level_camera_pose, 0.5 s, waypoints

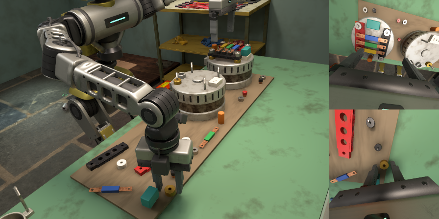R -38 466 437, 0 100 0, 97 0 -25, 37. L 176 286 958, 0 100 0, -61 0 -79, 110. Base. Camera 1338, -5 52 85, 99 10 0
R490617359500600500597500475037 L544571489500600500439500421110 B500500500

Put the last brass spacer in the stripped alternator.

R491619359500600500597500475037
